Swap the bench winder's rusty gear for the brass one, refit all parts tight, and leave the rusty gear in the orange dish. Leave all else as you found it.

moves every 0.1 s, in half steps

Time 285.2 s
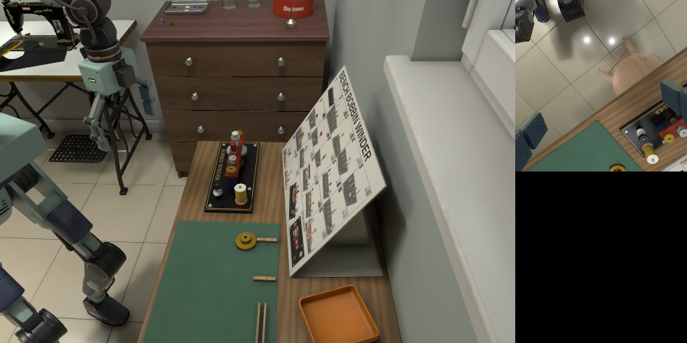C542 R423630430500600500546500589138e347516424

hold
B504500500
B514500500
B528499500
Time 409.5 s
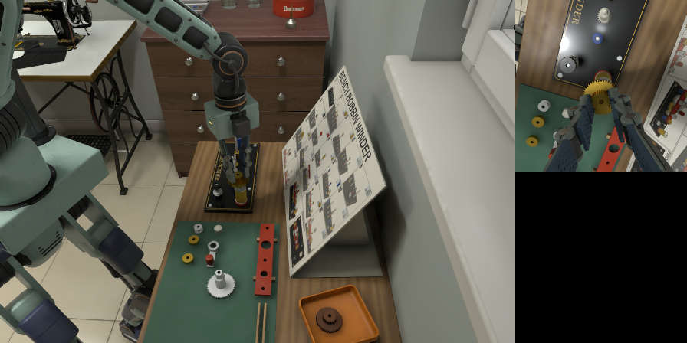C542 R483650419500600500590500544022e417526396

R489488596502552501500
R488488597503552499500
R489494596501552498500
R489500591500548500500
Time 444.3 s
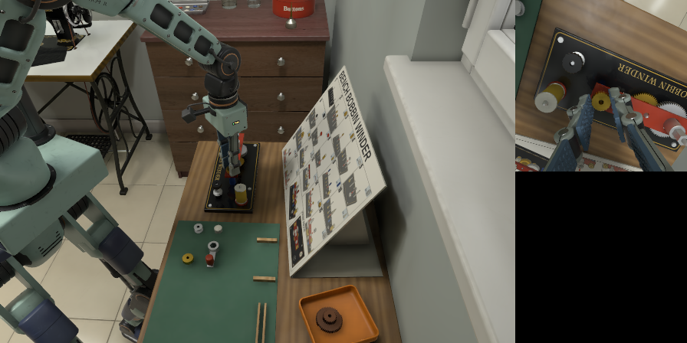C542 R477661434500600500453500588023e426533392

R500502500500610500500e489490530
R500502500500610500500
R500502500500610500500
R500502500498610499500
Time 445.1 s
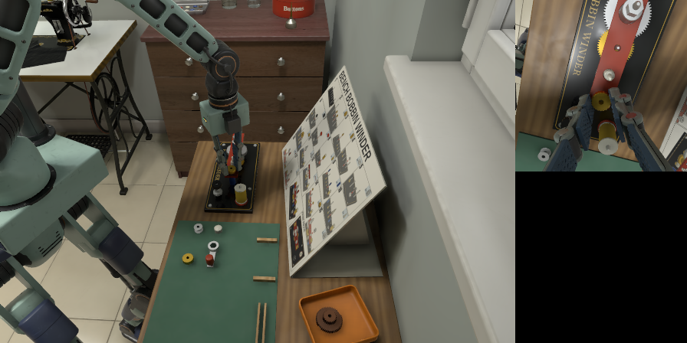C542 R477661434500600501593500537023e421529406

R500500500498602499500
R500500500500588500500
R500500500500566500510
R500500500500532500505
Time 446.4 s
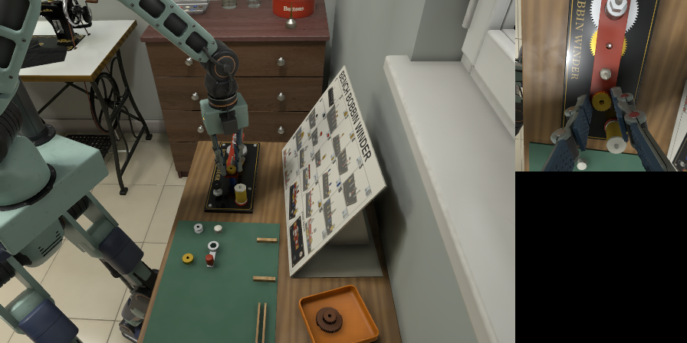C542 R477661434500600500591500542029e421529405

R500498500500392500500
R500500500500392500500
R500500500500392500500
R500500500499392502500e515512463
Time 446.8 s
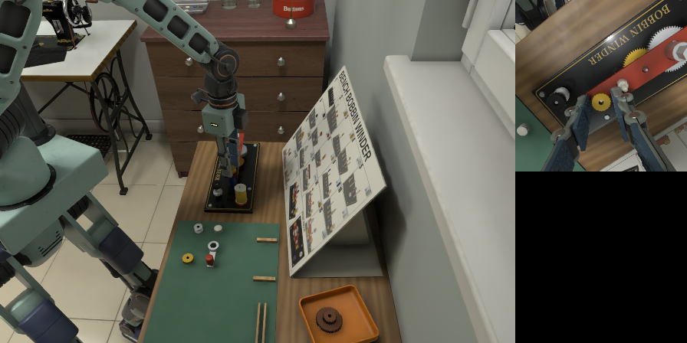C542 R477661434500600500540500591029e423530399

R500500500499392502500
R502500501500392500500
R500500500500392500500
R500500500500392500500
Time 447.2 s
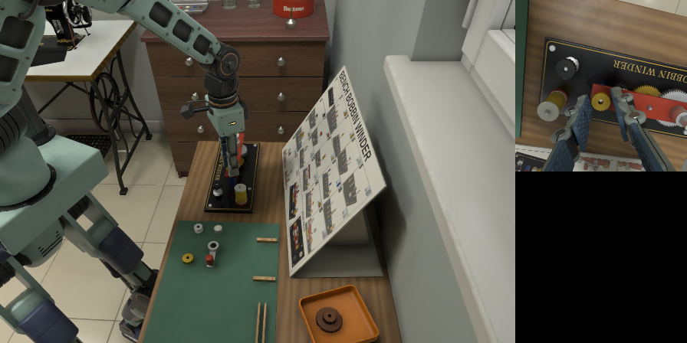C542 R477661434500600500461500592029e426533391

R500500500502392501500
R500500500500392500500
R500500500500392500500e517522459
R499500502500390500500
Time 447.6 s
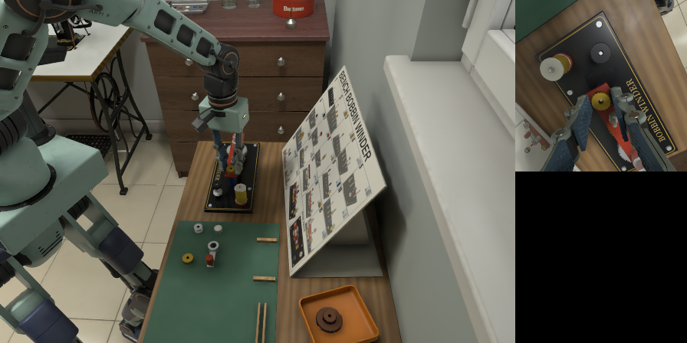C542 R477661434500600500403500525029e429537383

R500500500500390500500
R500500500500392500500
R500502500500392500500
R501502498500394500500
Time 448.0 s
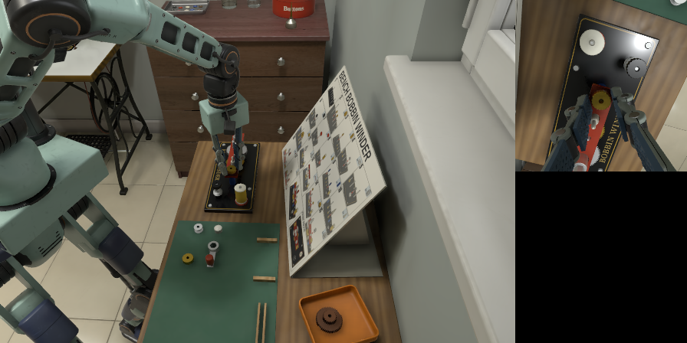C542 R477660434501600500417501445029e432542375

R500500500500394500500e517534464
R500500500500390500500
R500500500500392500500
R499500502500392500500
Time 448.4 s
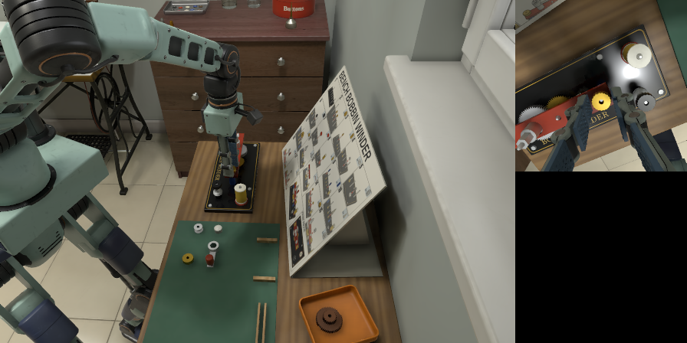C542 R477660434500600500483500401029e436549368

R500500500500398500500e515534472
R501500498500438500500
hold
hold
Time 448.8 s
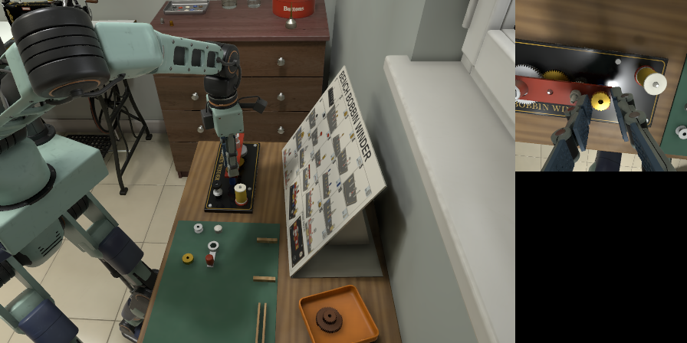C542 R477660434500600501531500405029e438554364

hold
R499500502500508500489
R499500502500522500500
R500502500500556500500
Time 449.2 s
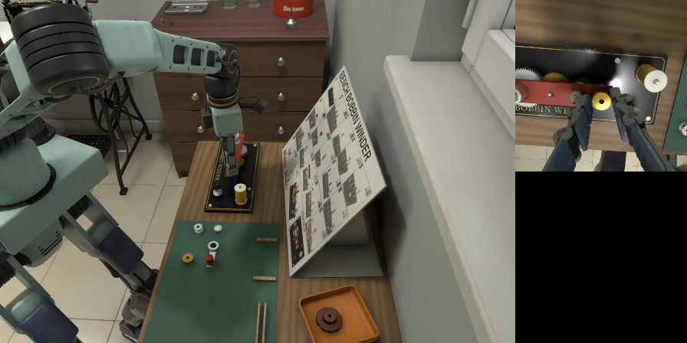C542 R477660434501600500524500403024e437553365

R499502502500590500500
R499500502500608500500e487470529
R499500502500610500500
R499500502500610500490
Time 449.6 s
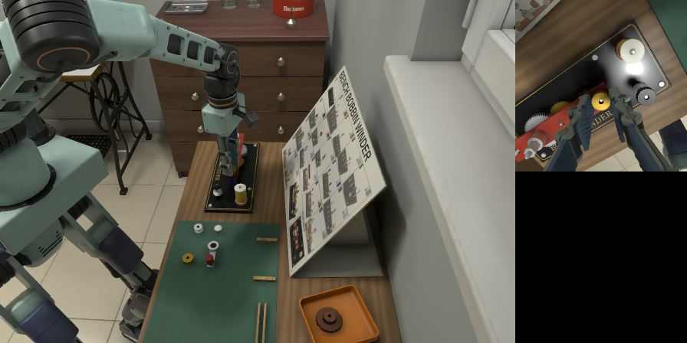C542 R477660434501600500451501413023e435546371

R499500502500610500500
R499500502500610500500
R499502502500610500500e487476534
R499502502500610500500
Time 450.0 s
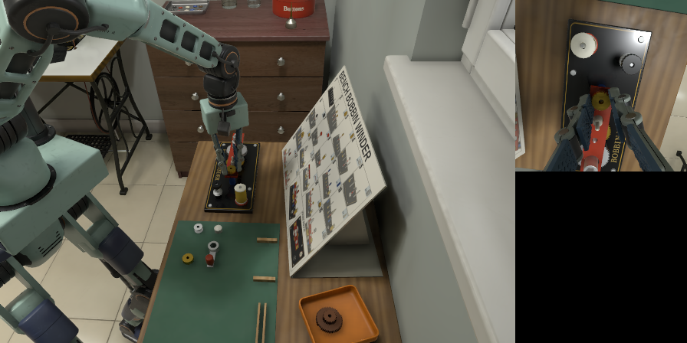C542 R477661434501600500403501477023e431540378

R499502502500610500500
R499502502500610500500
R499502502500610500500
R499502502500608500500
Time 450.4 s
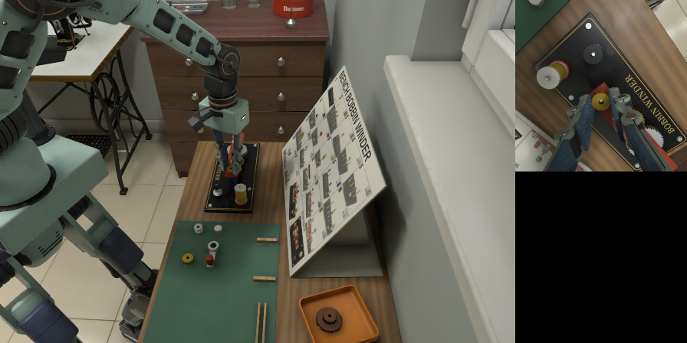C542 R477661434500600500418500557023e428535387

R499502502500608500500
R499502502500610500500e492488529
R500502500500610500500
R500502500500610500500
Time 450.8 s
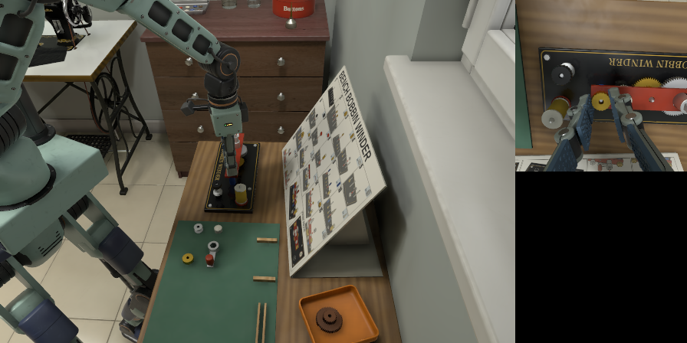C542 R477661434500600500487500599023e425532394

R500502500500610500500
R500502500500610500500
R500502500500610500500
R500500500500610500500
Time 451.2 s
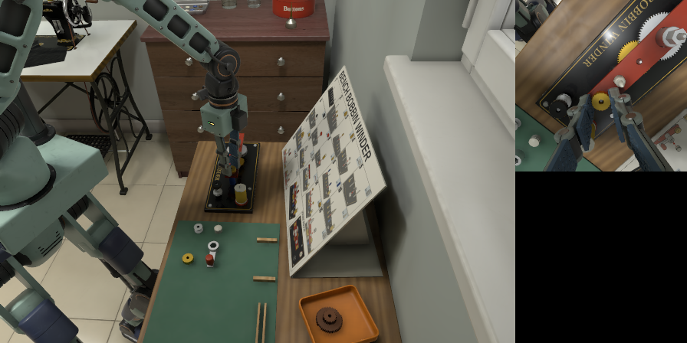C542 R477661434500600500565500576023e423530402

R500500500500610500500
R500500500500610500500
R498500499500606500500
R498500499500594500500e492498520
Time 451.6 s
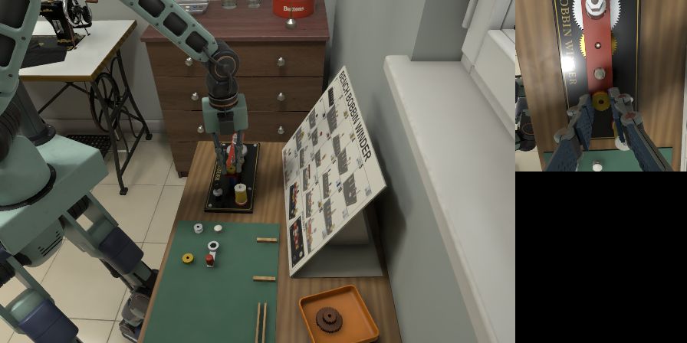C542 R477661434500600501600500504023e420529408

R498500499498574499510
R498500499498542499506
R500500500500514500500
hold
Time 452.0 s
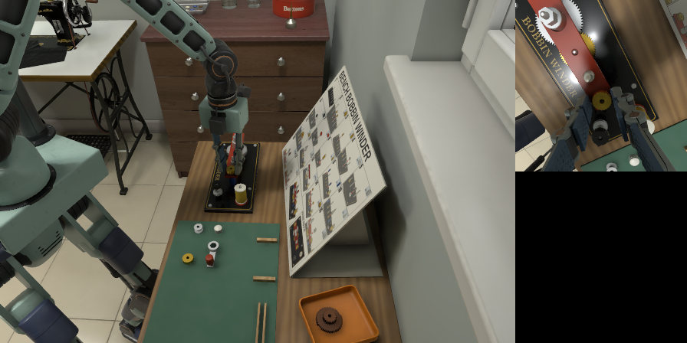C542 R477661434500600500595500469029e419529411

hold
hold
R500500500500454500500
R500500500500408500500
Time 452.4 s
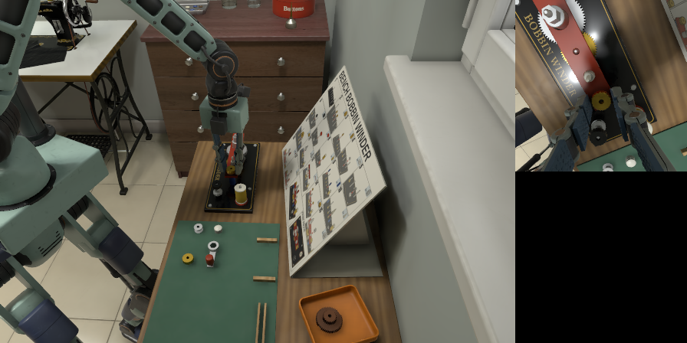C542 R477661434500600500598500482029e420529410

R500500500500392500500
R499500502500392500500
R500500500500390500500
R500500500500392500500e512506463
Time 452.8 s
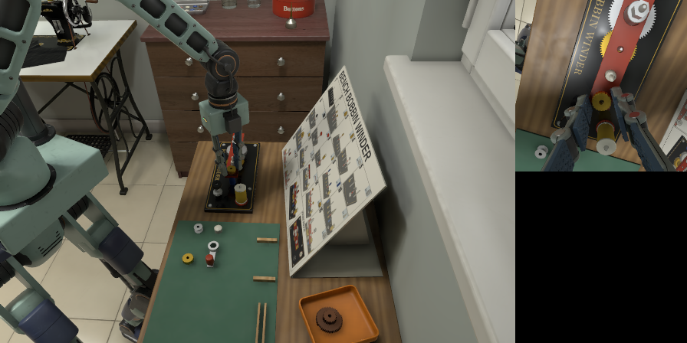C542 R477661434500600500580500560029e422529404

R500500500500392500500
R500500500500392500500
R500502500500392500500
R500500500500392500500
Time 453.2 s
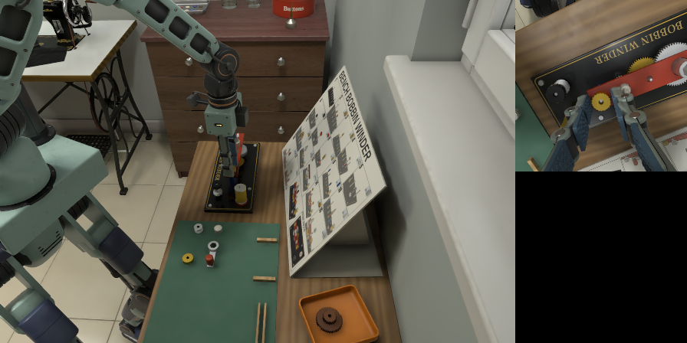C542 R477661434500600500511500599029e424531397

R500500500500392500500
R500500500499392502500
R500500500499392502500e517518459
R500500500500392500500
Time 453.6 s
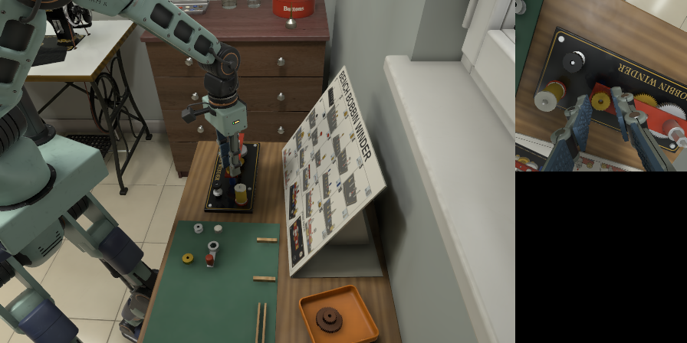C542 R477661434500600500443500582029e427534389

R500500500500392500500
R500500500500392500500
R500500500500392500500
R500500500500392500500
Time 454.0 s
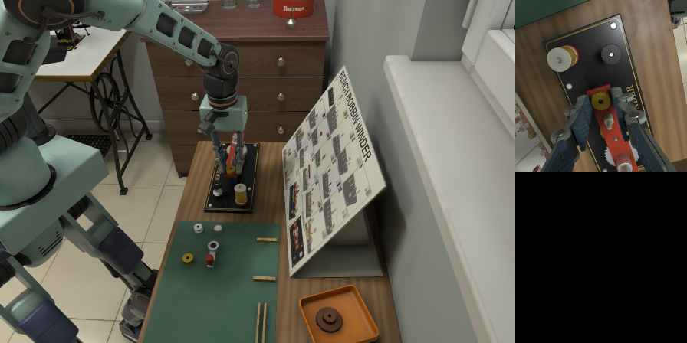C542 R477660434501600500400501503029e430538381

R500500500500392500500e518528460
R500502500499394502500
R500502500500392500500
R500500500500392500500
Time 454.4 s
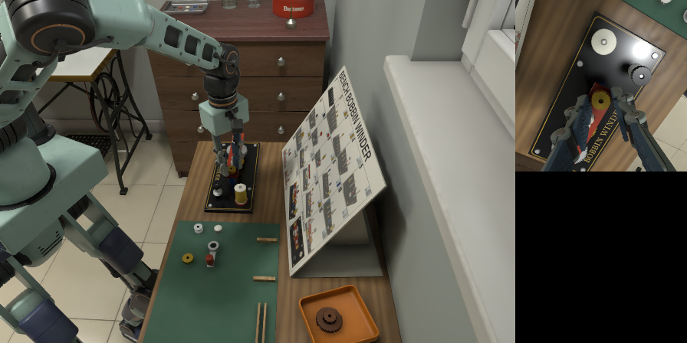C542 R477661434501600500429500430029e434544373

R498500499500390500500
R500500500500392500500e514538464
R502500501500394500500
R502500501500398500500
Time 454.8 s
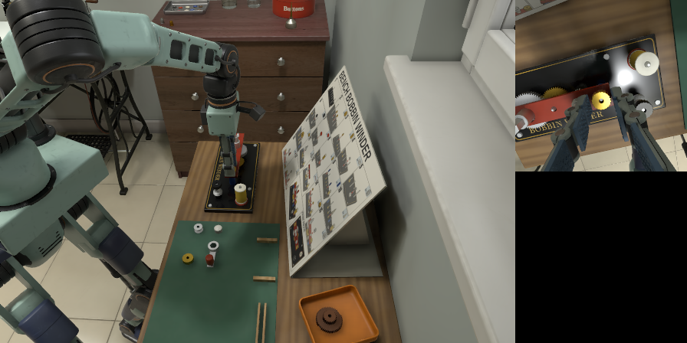C542 R477660434501600500503500400029e437551366

R500500500500436500500
R500500500500478500500
hold
hold
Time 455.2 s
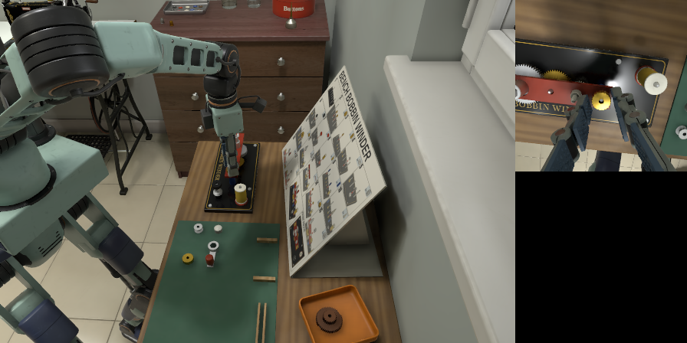C542 R477660434501600500531500405029e437554364

R500500500500508500489
R500500500500522500500
R500500500500558500500
R500500500500592500500e491474522
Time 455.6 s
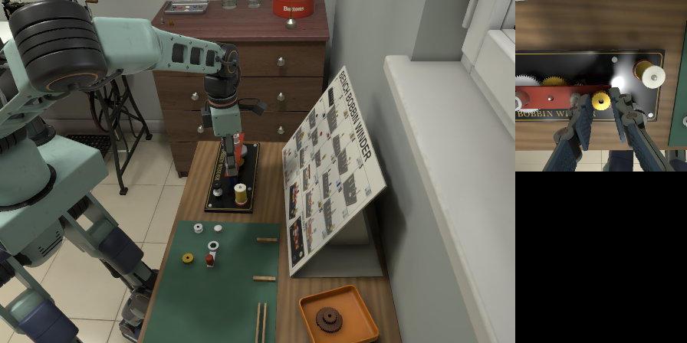C542 R477660434501600500510500400024e437551366

R499500502500606500500
R499500502500610500500
R499500502500612500490
R499500502500610500500
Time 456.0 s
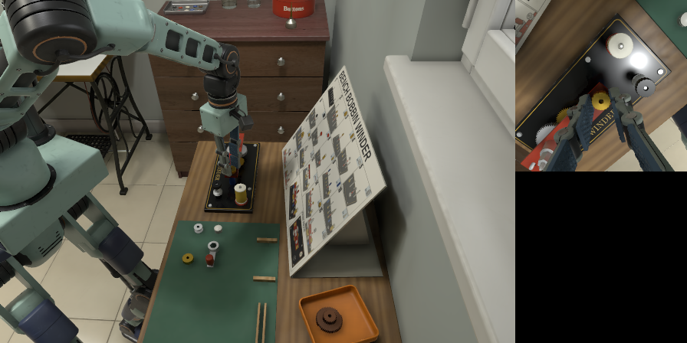C542 R477660434501600500434500425024e434544373

R499500502500608500500e488474532
R499500502500608500500
R499500502500610500500
R499500502500610500500
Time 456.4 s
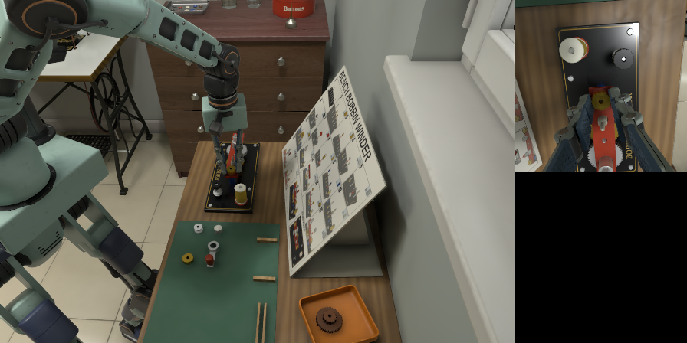C542 R477660434500600500401500487023e431538380

R499502502500610500500
R499502502500610500500
R500502500500610500500
R500502500500610500500e489486530
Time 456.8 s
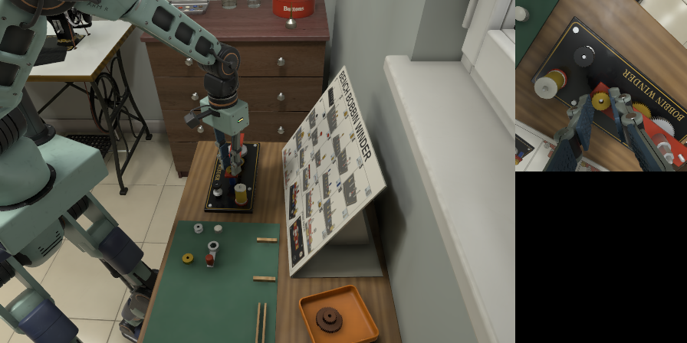C542 R477661434500600500431500572023e427534389

R500502500500610500500
R500502500500610500500
R500502500500610500500
R500500500500612500500
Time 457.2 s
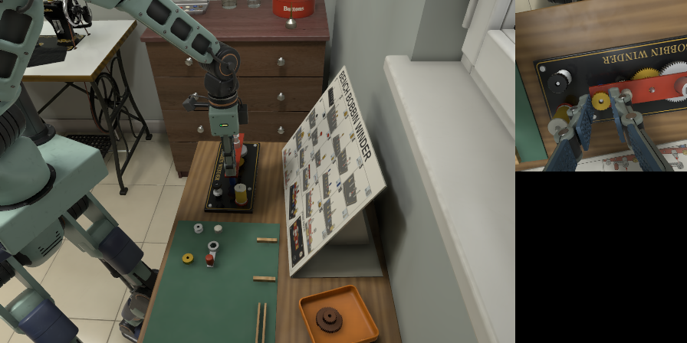C542 R477661434500600500497500600023e425531396

R500500500500610500500
R500500500500610500500
R500500500500610500500
R498500499500608500500e490496524
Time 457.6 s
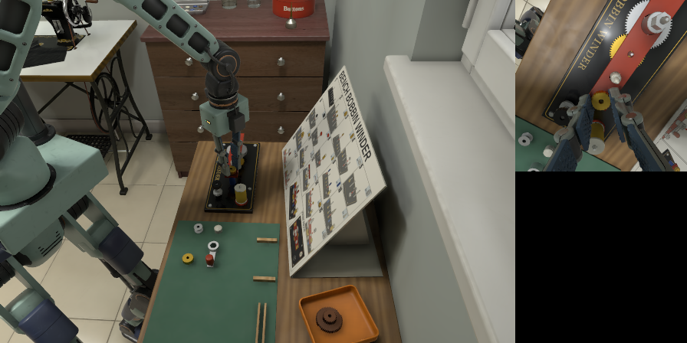C542 R477661434500600500579500561023e422529404

R498500499500610500500
R498500499500608500500
R498500499498594499500
R498500499498574499510
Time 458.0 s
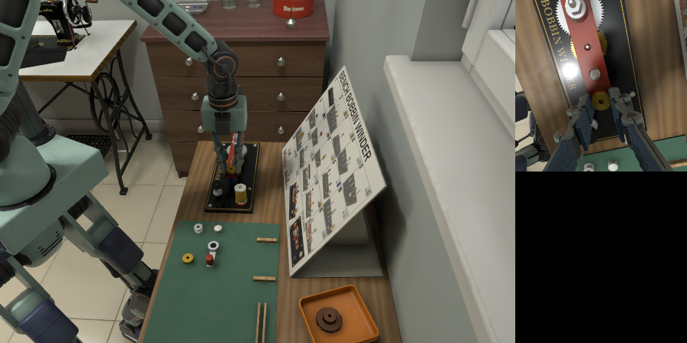C542 R477661434500600501599500487023e420529409

R498500499500540500505
R500500500500514500500
hold
hold
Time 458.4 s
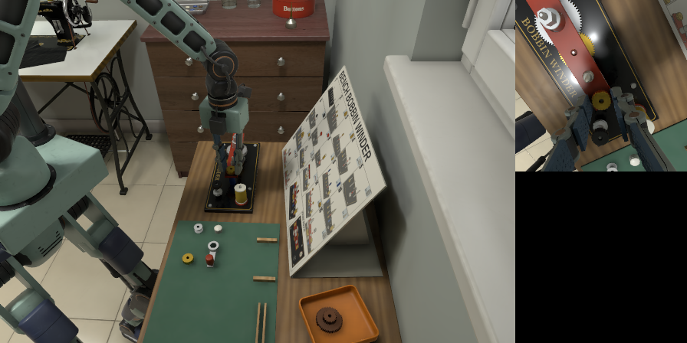C542 R477661434500600500595500469028e419529411

hold
R500500500500452500500
R500500500500408500500
R500500500500392500500
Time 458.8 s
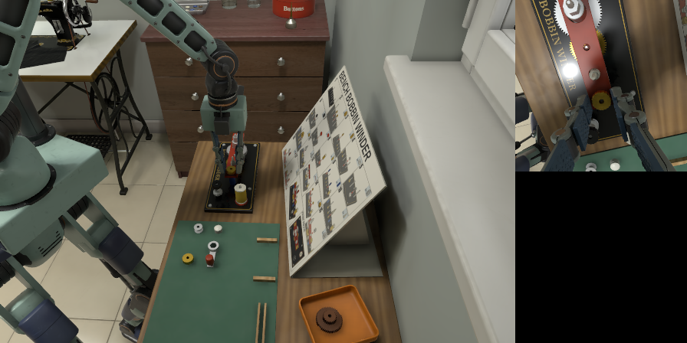C542 R477661434500600500600500503028e420529408

R500500500500392500500e513504466
R500500500500390500500
R500500500500392500500
R500500500500392500500
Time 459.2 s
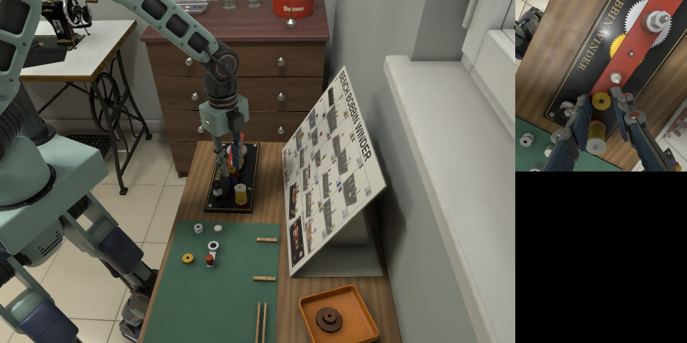C542 R477661434500600500566500575028e423530402

R500500500500392500500
R500500500500392500500
R500500500499392502500e515514463
R500500500499392502500
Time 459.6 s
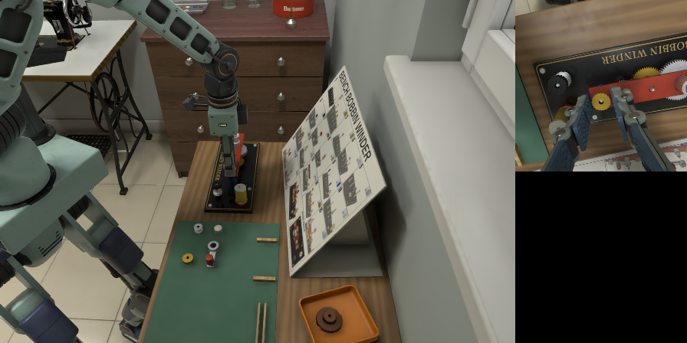C542 R477661434500600500490500599028e425532395

R500500500500392500500
R500500500502392501500
R500502500500394500500
R502500501500394500500
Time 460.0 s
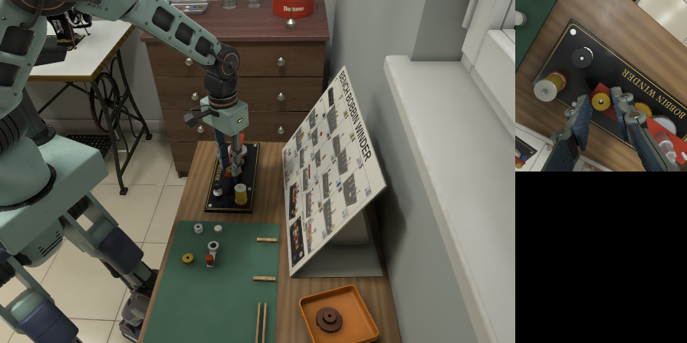C542 R477661434500600500420500560028e428535387

R500500500500392500500e517522459
R501500498500392500500
R500500500500392500500
R499500502500392500500
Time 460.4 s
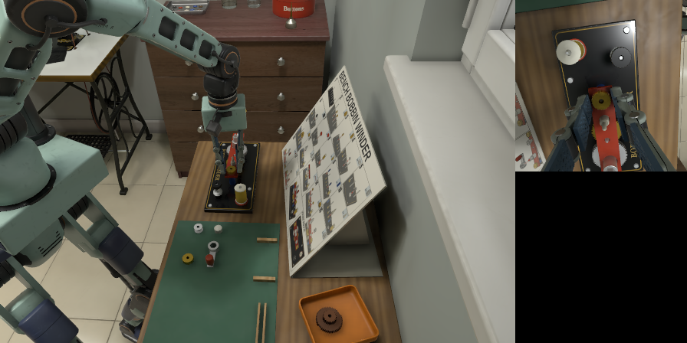C542 R477660434501600500401501483028e431539379

R498500499500392500500
R501500498500392500500e516532461
R500500500500390500500
R500502500500392500500
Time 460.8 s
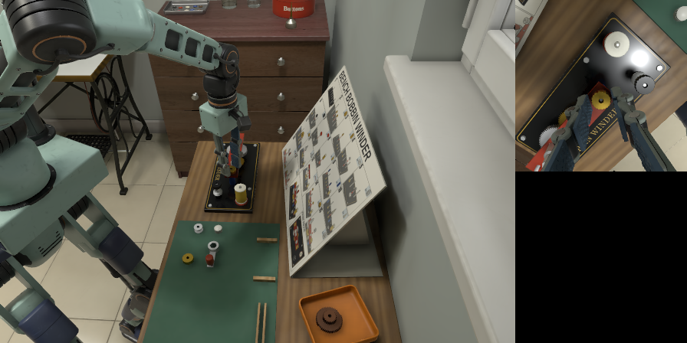C542 R477660434501600500445501416028e434546371

R500502500500392500500
R500500500500390500500
R500500500500398500500e515536472
R500500500500438500500
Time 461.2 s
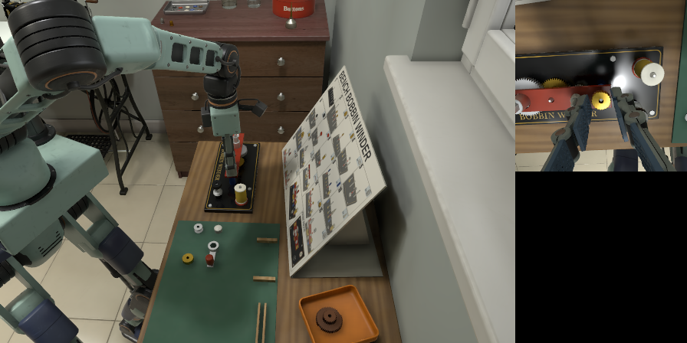C542 R477660434501600501522500402028e437553364

R500500500500478500500
hold
hold
R500500500500508500484
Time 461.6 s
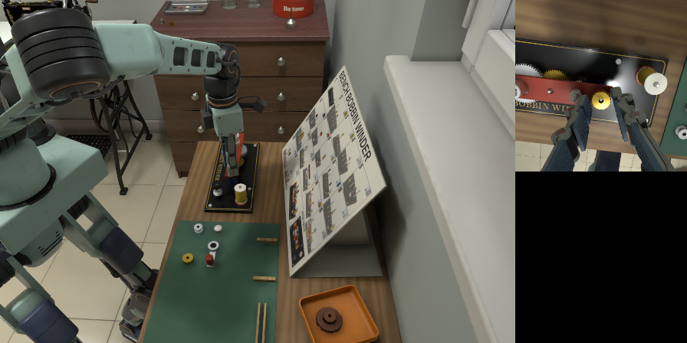C542 R477660434501600501532500405029e438554363

R500500500500522500500
R499500502500558500500
R500502500500592500500
R500502500500606500500e488470528
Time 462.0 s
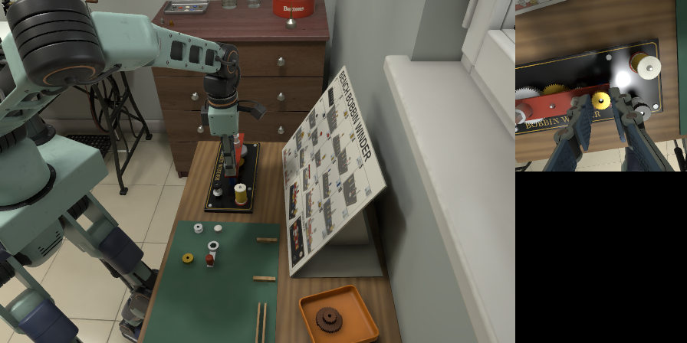C542 R477660434501600501491501400024e436550367

R500500500500608500500
R500500500500610500500
R500500500500610500500
R500500500500610500500
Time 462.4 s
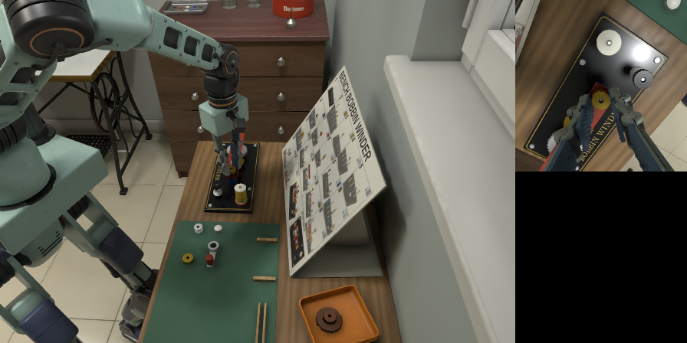C542 R477660434501600500421501439023e433543374

R500500500500610500500e487476534
R500502500500610500500
R500502500499610502500
R498502499499608502500
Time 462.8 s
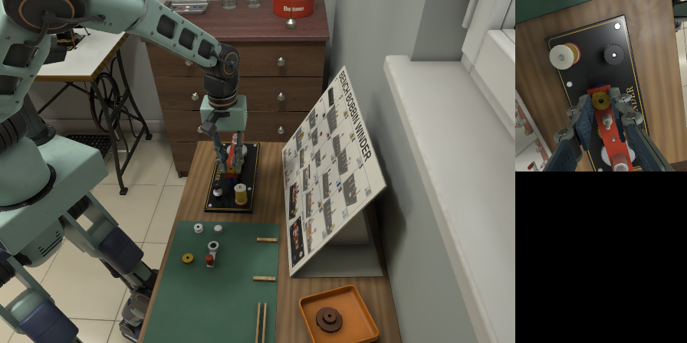C542 R477660434500600500402500518023e430537382

R498502499500608500500
R498502499500610500500
R498502499499610502500e490486533
R498500499499608502500
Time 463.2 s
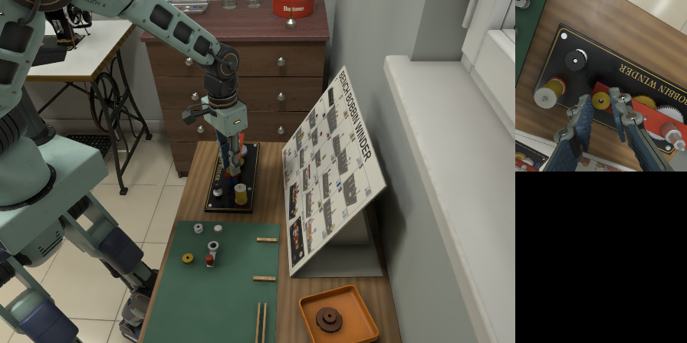C542 R477661434500600500447500585023e427533390

R498500499499610502500
R498500499500610500500
R498500499500610500500
R497500501500610500500
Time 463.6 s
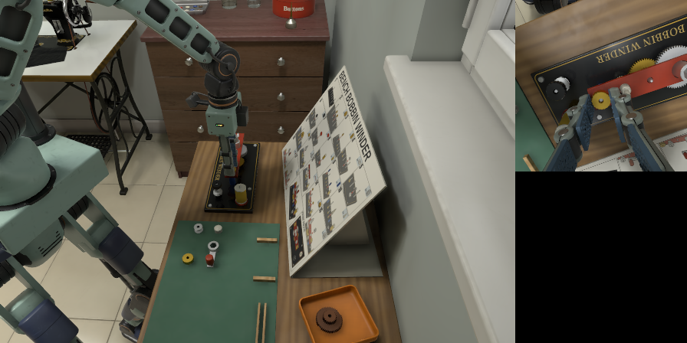C542 R477661434500600500526500596023e424531398

R497500501500606500500e492494525
R498500499500584500500
R498500499500558500500
R498500499500548500500
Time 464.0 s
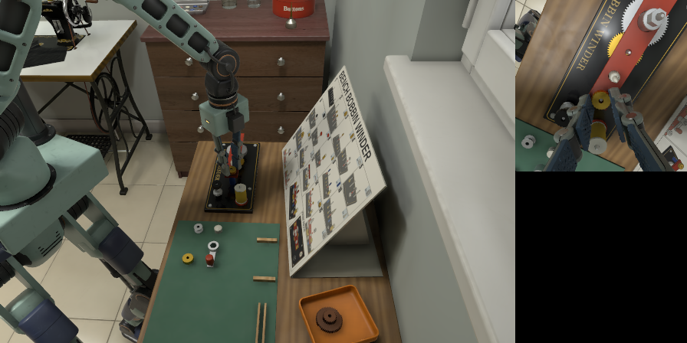C542 R477661434500600500578500562023e422529402

R497500501500544500500
R500500500500500500500
hold
hold
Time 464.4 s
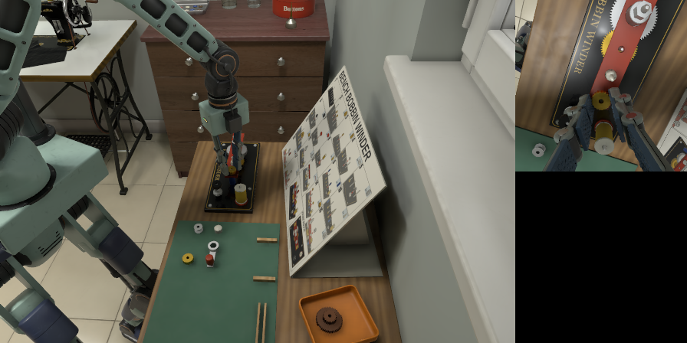C542 R477661434500600500584500554023e422529403

hold
hold
R500500500500502500500
R500500500500522500500
R500500500500544500500
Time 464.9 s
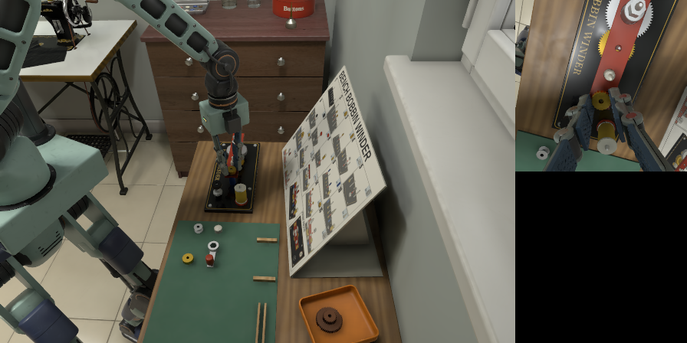C542 R477661434500600500589500545024e422529404

R501500498500546500500
R500500500500540500500
R500500500500522500500
R500500500500508500500
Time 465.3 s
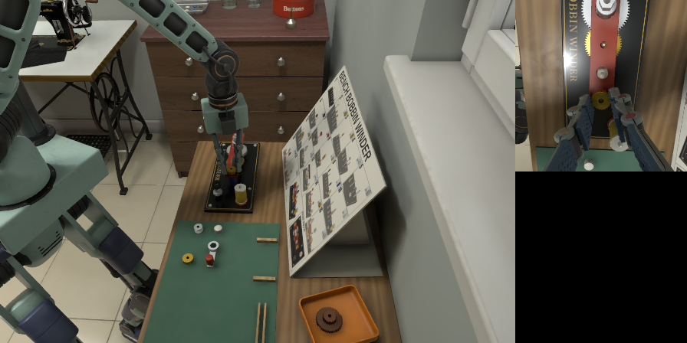C542 R477661434500600500597500524023e421529406

hold
hold
R500500500500524500500
R500500500500546500500
